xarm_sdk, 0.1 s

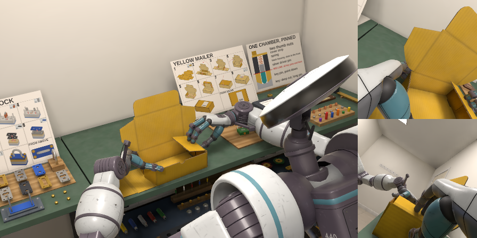R 792 -74 955, -3 77 -64, -1 64 77, 42, tips 21 28 153, 30 89 155, 6 92 155. L 782 145 941, 0 -88 -47, -98 -9 16, 119, tips 24 33 140, 29 -149 139, 6 -149 140. Base. Camera -561 690 1849, 80 -40 -45, -47 -88 -5
right.set_servo_cartesian([792.0, -74.0, 954.8, 129.7, -0.5, -178.2])
right.set_gripper_position(300)
right.move_thumb(21.0, 27.9, 153.4)
right.move_index(29.6, 88.6, 154.6)
right.move_middle(5.9, 92.1, 155.0)
left.set_servo_cartesian([782.3, 145.5, 940.5, 160.9, -59.9, -68.2])
left.set_gripper_position(850)
left.move_thumb(24.2, 33.4, 139.7)
left.move_index(29.5, -148.5, 139.4)
left.move_middle(5.6, -149.3, 140.5)
base.move(0.0, 0.0, 0.0)

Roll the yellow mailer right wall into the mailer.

right.set_servo_cartesian([792.0, -74.1, 938.7, 130.1, -0.7, -178.3])
right.set_gripper_position(285)
right.move_thumb(21.0, 28.0, 153.4)
right.move_index(30.1, 88.8, 154.6)
right.move_middle(6.3, 87.9, 154.3)
left.set_servo_cartesian([783.1, 144.3, 938.1, 162.3, -60.1, -69.2])
left.move_thumb(21.2, 30.4, 141.7)
left.move_index(29.7, -147.5, 140.0)
left.move_middle(5.8, -148.0, 140.8)
